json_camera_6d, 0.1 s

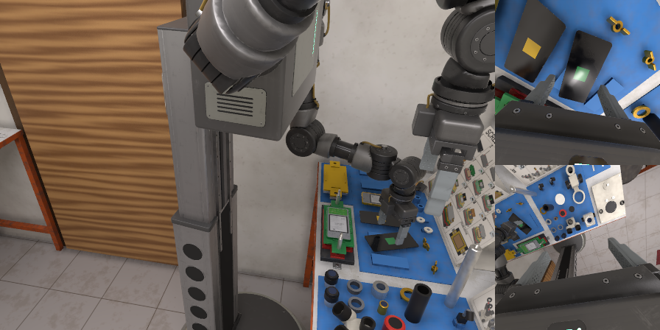R 271 26 523, -1 85 53, -34 49 -80, 110. L 430 196 1065, -1 85 53, 24 51 -82, 82. Base. Camera 775, 1 -85 -53
{"right": {"position": [0.271, 0.026, 0.523], "rotation": [0.942, 0.183, -0.282, -0.336, 0.493, -0.803], "gripper": 0.110}, "left": {"position": [0.430, 0.196, 1.065], "rotation": [0.970, -0.117, 0.213, 0.243, 0.515, -0.822], "gripper": 0.082}, "base": [0.000, 0.000, 0.000]}

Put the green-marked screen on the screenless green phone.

{"right": {"position": [0.271, 0.026, 0.523], "rotation": [0.942, 0.183, -0.282, -0.336, 0.493, -0.803], "gripper": 0.110}, "left": {"position": [0.441, 0.212, 1.071], "rotation": [0.987, -0.072, 0.141, 0.157, 0.523, -0.837], "gripper": 0.082}, "base": [0.000, 0.000, 0.000]}
